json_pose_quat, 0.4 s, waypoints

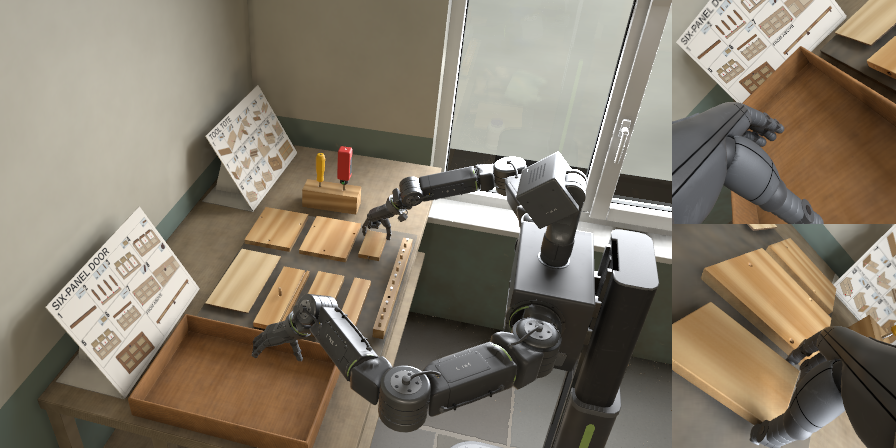R 546 -433 852, 0 0 -100, 100 1 0, 43, tips 13 0 104, 13 75 105, 5 36 57, -8 34 51, -18 34 46. L 625 224 955, 1 -1 -100, -100 -1 -1, 81, tips 12 10 103, 18 -89 104, 4 -90 106, -10 -90 103, -24 -88 86. Base. Camera 199 1259 2134, 22 -78 -58, -96 -28 2
{"right": {"position": [0.546, -0.433, 0.852], "rotation": [0.001, 0.704, 0.710, 0.001], "gripper": 0.043, "thumb": [0.013, 0.000, 0.104], "index": [0.013, 0.075, 0.105], "middle": [0.005, 0.036, 0.057], "ring": [-0.008, 0.034, 0.051], "little": [-0.018, 0.034, 0.046]}, "left": {"position": [0.625, 0.224, 0.955], "rotation": [0.001, -0.711, 0.703, -0.006], "gripper": 0.081, "thumb": [0.012, 0.010, 0.103], "index": [0.018, -0.089, 0.104], "middle": [0.004, -0.090, 0.106], "ring": [-0.010, -0.090, 0.103], "little": [-0.024, -0.088, 0.086]}, "base": [0.000, 0.000, 0.000]}

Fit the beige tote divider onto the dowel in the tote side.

{"right": {"position": [0.545, -0.379, 0.924], "rotation": [0.000, 0.701, 0.713, 0.000], "gripper": 0.028, "thumb": [0.013, 0.006, 0.105], "index": [0.013, 0.070, 0.106]}, "left": {"position": [0.625, 0.224, 0.956], "rotation": [0.000, -0.711, 0.703, -0.007], "thumb": [0.012, 0.010, 0.104]}}
